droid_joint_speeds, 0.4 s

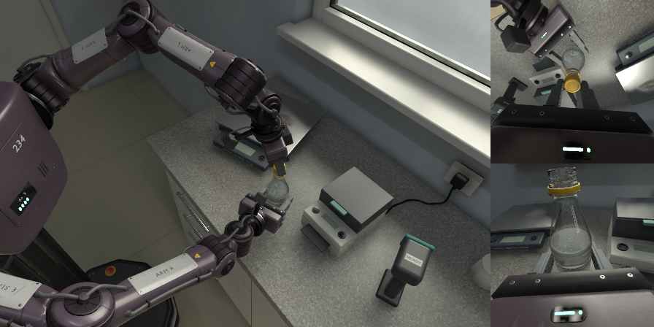R joints 79 7 -115 60 11 10 90, 660 189 105, 40 87 -29, 91 -42 0, 60. L joints 119 18 -120 64 -77 21 154, 654 182 239, 23 8 -97, -34 94 0, 31. Torso joints 794. Camera 656 -365 892, -10 63 -77, 99 14 -1

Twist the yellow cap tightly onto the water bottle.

[0.05, 0.07, 0.02, 0.20, -0.03, -0.12, -0.02, 0.54, 0.07, 0.10, 0.05, 0.17, -0.05, -0.04, 0.05, 1.00, 0.000]
